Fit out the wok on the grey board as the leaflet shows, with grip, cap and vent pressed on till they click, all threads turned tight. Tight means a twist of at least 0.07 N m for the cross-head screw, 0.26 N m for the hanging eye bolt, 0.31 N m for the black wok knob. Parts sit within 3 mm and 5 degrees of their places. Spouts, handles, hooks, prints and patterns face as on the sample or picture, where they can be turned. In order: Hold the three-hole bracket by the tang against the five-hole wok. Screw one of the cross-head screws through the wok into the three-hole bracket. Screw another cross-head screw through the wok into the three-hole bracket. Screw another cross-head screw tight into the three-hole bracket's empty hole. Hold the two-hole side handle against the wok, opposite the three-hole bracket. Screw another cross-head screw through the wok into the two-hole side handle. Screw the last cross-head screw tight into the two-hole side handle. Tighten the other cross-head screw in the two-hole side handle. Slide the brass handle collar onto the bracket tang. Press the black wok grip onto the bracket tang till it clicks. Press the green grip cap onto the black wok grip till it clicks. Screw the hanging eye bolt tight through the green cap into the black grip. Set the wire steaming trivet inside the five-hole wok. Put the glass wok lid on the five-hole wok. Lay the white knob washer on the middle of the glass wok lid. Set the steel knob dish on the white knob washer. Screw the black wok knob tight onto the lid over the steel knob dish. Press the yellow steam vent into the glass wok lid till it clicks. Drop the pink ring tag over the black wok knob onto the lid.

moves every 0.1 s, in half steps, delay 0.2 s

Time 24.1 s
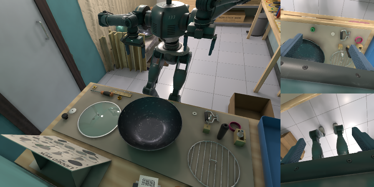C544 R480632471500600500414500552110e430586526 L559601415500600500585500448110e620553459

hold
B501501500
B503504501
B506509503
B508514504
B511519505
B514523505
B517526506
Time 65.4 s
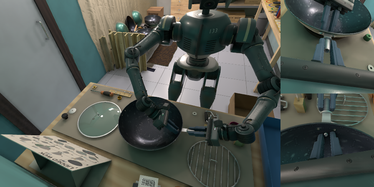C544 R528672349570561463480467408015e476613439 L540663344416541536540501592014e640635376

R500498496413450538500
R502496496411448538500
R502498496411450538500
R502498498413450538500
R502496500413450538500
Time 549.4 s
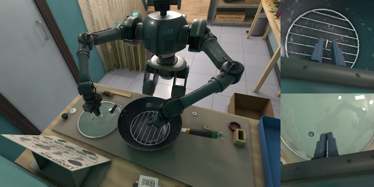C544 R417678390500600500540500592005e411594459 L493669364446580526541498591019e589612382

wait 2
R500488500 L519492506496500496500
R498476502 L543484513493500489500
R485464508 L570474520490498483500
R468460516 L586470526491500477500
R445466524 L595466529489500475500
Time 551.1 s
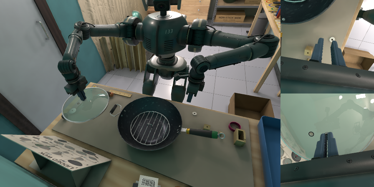C544 R404648396500600500544500590004e407581470 L549649382494600501540501592019e625592398

R573484474500530500500
R578494473500528500500
R580498471500528500500e532482464
R580500473500528500500
R580498473500528500500
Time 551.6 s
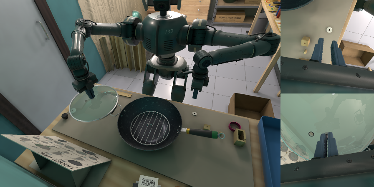C544 R422642390500600500567500574004e412576465 L555647384500600499540501592019e628592401

R580498473500528500500
R580498473500528500500
R580498473500528500500
R580498473500528500500
R578498471498528500500e551492464
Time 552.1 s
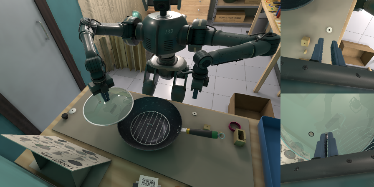C544 R443642382499600500584500554004e422573454 L555647384500600500540500592019e628592401

R580500473498528500500e555492464
R580500473500528500500e555498464
R580502473500528498500e557502464
R578506473500528500500
R577510475500528500500
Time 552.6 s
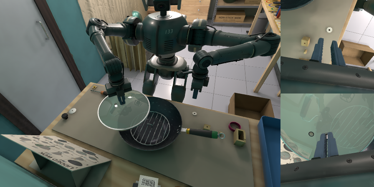C544 R465642375499600500595501530004e436571444 L555646383500600500540500592019e628592401

R578514473500528500500
R575520475500528500500
R571530476500526500500
R563540479498524500500
R544550483498518500500
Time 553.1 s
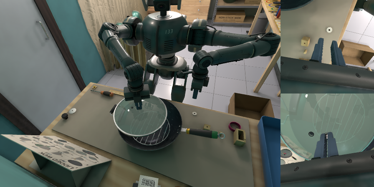C544 R485646368499600501600501504004e452575435 L555647383500600500540500592019e628592401

R525554489500510500500e518546484
R511548495500504500500
R502536500
R498518502
hold
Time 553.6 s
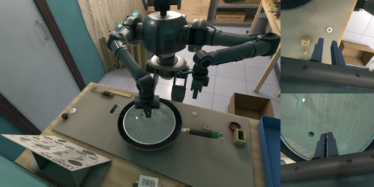C544 R494659365499600500600501492004e461586430 L555647383500600500540500592019e628592401

R500498500
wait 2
R500502498
R502506498
R502512498
R502514498
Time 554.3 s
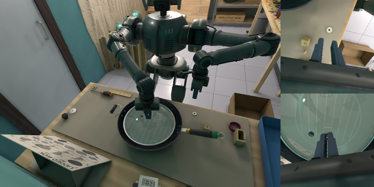C544 R494662365499600500600501492004e461587430 L555647384500600500540500592019e628592401

R500514498
R500514500
R500512500
R502510500
hold
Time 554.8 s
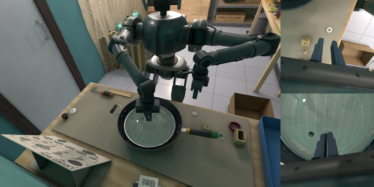C544 R494666364499600500600501492004e462590429 L555647383500600500540500592019e628592401

R500502500
hold
hold
R500502500502502500516 L500500498500500500519
hold
L500500500
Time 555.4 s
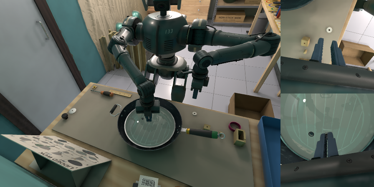C544 R494666365500600500600500492004e461590429 L555647384500600500540500592019e628592401

hold
R500500500
hold
hold
hold
R500492500 L502510500500510500500
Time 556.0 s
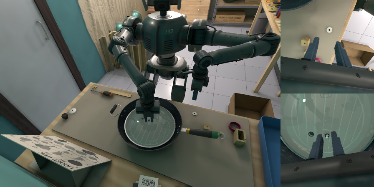C544 R494667364500600500600500492020e462591429 L555647383500600500540500592038e628592401

R500478500 L506528501500526500500
R500468500 L510550503502546500500
R500464500 L512568503502564500500
R500472500 L514582504500574500500
L516588504500576500500e509520505
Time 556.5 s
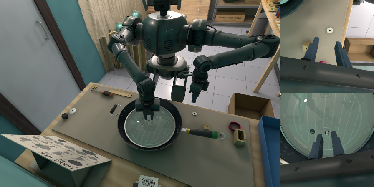C544 R494662364500600500600500492020e462589429 L556654384500600500561500579038e629594401

L514584504500564500500
L508574503500540500500
L504558502500520500500
L502540500
L502522500
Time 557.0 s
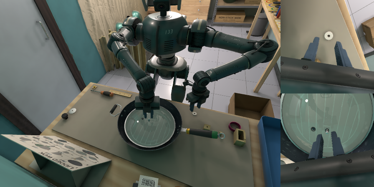C544 R494659364500600500600500492020e461587430 L559676385500600500593500537038e630600401

L500510500
hold
hold
hold
L502504500
L504510500
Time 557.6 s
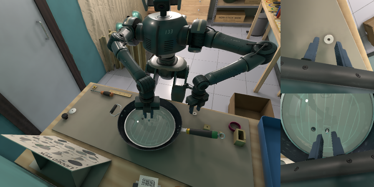C544 R494659364500600500600500492020e461587430 L559680385500600500593500536038e629602400

L506516501502500502500
L504520500
L504522500
L500522502
L500518500
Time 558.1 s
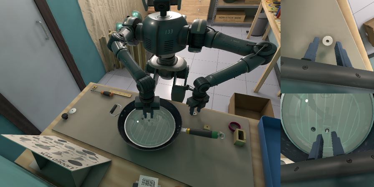C544 R494659364500600500600500492020e461587430 L560684385499600500593501536038e630603401

L500512500
L500508500
R500500500
hold
hold
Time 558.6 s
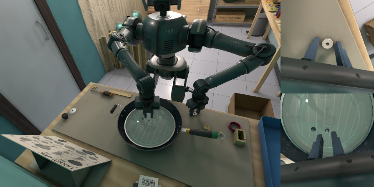C544 R494659365500600500600500492020e461587430 L560687385499600500593501536038e629604400

L500502500500498498497
L500500500
L502500500502500498497
hold
L502500500500500500497
L500500500
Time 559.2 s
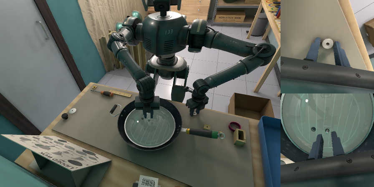C544 R494659364500600500600500492020e461587430 L560686385499600500593501536032e629604400

L500500500500500500497
hold
L500500500500500500497
hold
L500500500500500500497
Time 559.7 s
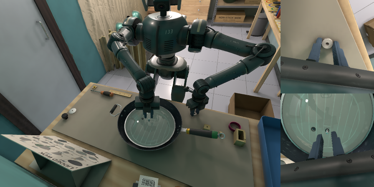C544 R494659364500600500600500492020e461587430 L560686385499600500593501536024e629604400

R498500504 L500498500
R486496516 L500486500
R470490535 L496470500
R453486555 L482450496e491480495
R441484570 L467432490
R432482579 L450418482
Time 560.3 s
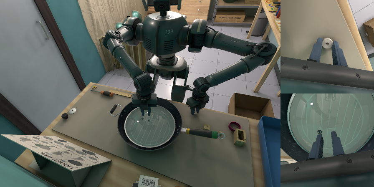C544 R490658370499600500600501492020e456583432 L560682385499600500593501536024e630604401

R430480582 L436414476
R432480583 L421420473
R432480583 L409434469
R430480582 L399452466e407464455
R430480582 L396466464e400470460
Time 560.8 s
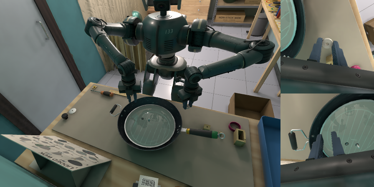C544 R472653391500600500600500492020e434571446 L543661379499600500593501536024e619596393

R432482581 L392476463
R435482577 L390484463
R446486564 L390488463
R460490546e461510554 L392490463498500500500
R479494524e476512529 L394490463
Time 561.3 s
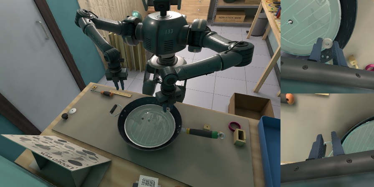C544 R454648412500600500600500491020e416565467 L515653370500600501593500536024e592590383

L403494466498500502500
L440510477
L479524489
L500522496
hold
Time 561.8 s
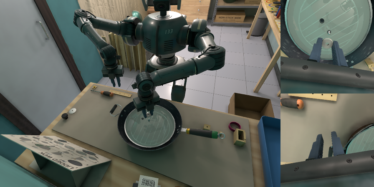C544 R450647416500600500600500492020e411567475 L492653363500600501593500536024e565591382

hold
hold
L502504504
L501508508
L501512512500500502500
L503512510
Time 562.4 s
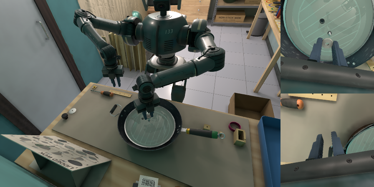C544 R451647416500600501600500492020e411567475 L493655363499600500593501536024e565593382

L503514506
L500514502
L500516500
L500514500
L500514500
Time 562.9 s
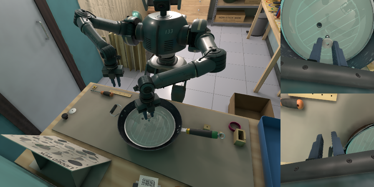C544 R451647416500600501600500492020e411567475 L493658365498600500593502536024e567594382

L500514500
L500512500
L500508500
hold
L500502500
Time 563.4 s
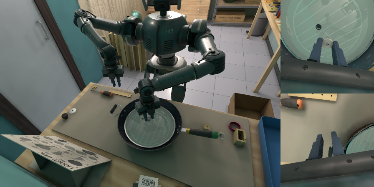C544 R451647416500600501600500492020e411567475 L493662365498600500593502536024e566596382

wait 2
L500502500
L498504500
L498508500
L500508500
L500508500
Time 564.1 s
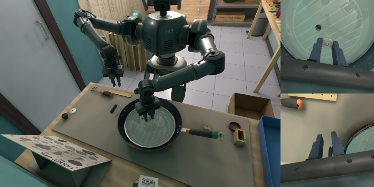C544 R451647416500600501600500492020e411567475 L493663365498600500593502536024e566596382

L500508500
L500508500
L500506500
hold
hold
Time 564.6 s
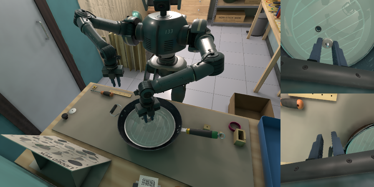C544 R451647416500600501600500492020e411567475 L493665365498600500593502536024e566598382

hold
hold
L500502500
hold
hold
R500500500500498500539 L500502500500500500514
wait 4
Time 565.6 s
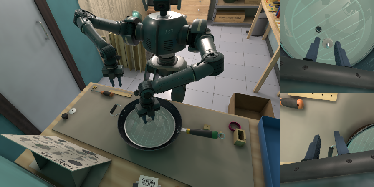C544 R451647416500600500600500492037e411567475 L492666365498600500593502536038e566598382

hold
hold
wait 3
R488504499500506500500 L502496500
R464510498500514500500e480524514 L502484500
R436520495500524500500e469538525 L498472500
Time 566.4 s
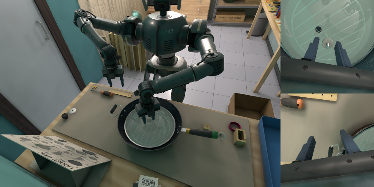C544 R451647416500600501600500492059e411567475 L493666365498600500593502536038e566598382

R410530493498534500500e464550530 L498468500
R394534492500540500500e466552532 L498474500
R389536489500544500500e472546529
R389536489500544500500e477548523
R386536491500544500500e482542518
